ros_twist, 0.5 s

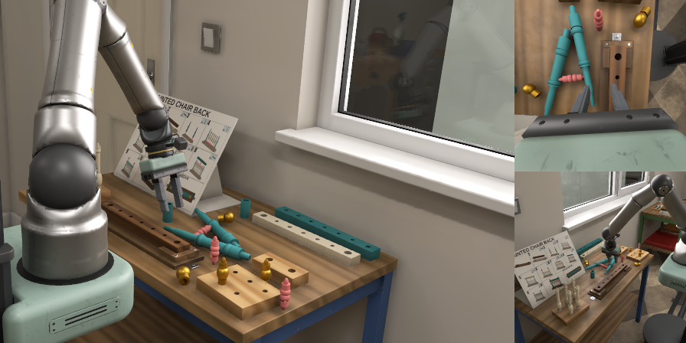R 430 204 101, 3 -34 -94, -100 -10 0, 38. Base. Camera -441 -921 657, 68 66 -31, 71 -70 7

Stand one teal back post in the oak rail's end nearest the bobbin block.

twist: {linear: {x: 0.094, y: -0.150, z: -0.061}, angular: {x: -0.77, y: -0.12, z: 0.21}}
gripper: {position: 0.038}
cmd_vel: {linear: {x: 0.000, y: 0.000}, angular: {z: 0.000}}
